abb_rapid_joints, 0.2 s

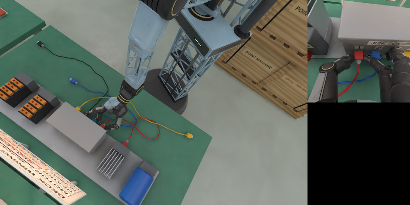R joints -21 63 -1 117 2 -47 86, 723 235 906, 69 23 -69, 37 -92 7, 19, tips 0 -23 175, 30 95 176, 0 20 177, -30 101 174. Torso joints 731. Base. Camera 787 493 1825, -37 -25 -90, -84 50 21
MoveAbsJ [-20.9,63.2,-0.8,117.3,1.5,-46.6,85.6], vmax, fine, tool0;
g_MoveTo 19.1;
Set_thumb [0.0,-22.7,175.2];
Set_index [30.3,95.4,176.4];
Set_middle [0.0,19.7,177.3];
Set_ring [-30.3,100.9,174.2];
Set_torso [731.0];
Set_base [0.0,0.0,0.0];

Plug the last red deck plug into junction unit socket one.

MoveAbsJ [-20.7,63.4,-0.8,116.3,1.3,-46.3,85.6], vmax, fine, tool0;
g_MoveTo 4.3;
Set_thumb [0.0,-1.9,166.9];
Set_index [30.3,94.9,176.7];
Set_middle [0.0,-12.6,162.1];
Set_ring [-30.3,100.6,174.3];
Set_base [0.2,0.0,0.0];
